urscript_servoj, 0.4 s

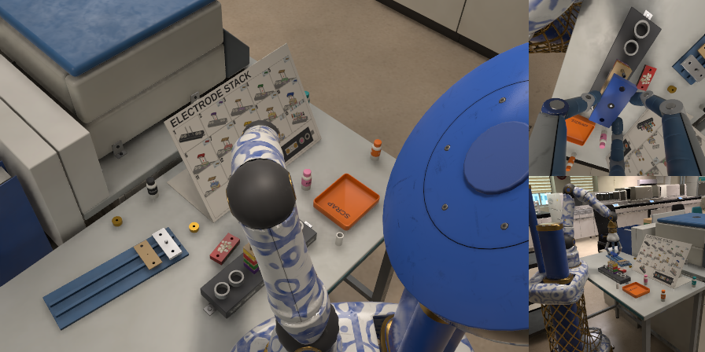R joints 5 13 -81 128 17 51 -47, 119 -313 1033, 1 1 -100, 65 -76 0, 44, tips 0 -33 146, 24 15 146, -24 15 146. Torso joints 575. Base. Camera 173 466 2111, -5 -64 -77, -100 8 0
servoj([0.0902, 0.2257, -1.4078, 2.2402, 0.2959, 0.8942, -0.8167])
rq_move(176)
set_thumb([0.000, -0.033, 0.146])
set_index([0.024, 0.015, 0.146])
set_middle([-0.024, 0.015, 0.146])
set_torso([0.575])
set_base([0.000, 0.000, 0.0000])

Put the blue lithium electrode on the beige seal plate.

servoj([0.1190, 0.2376, -1.3859, 2.2464, 0.3066, 0.8753, -0.8342])
rq_move(203)
set_thumb([0.000, -0.027, 0.144])
set_index([0.022, 0.010, 0.145])
set_middle([-0.023, 0.010, 0.145])
set_base([0.000, 0.000, -0.0002])
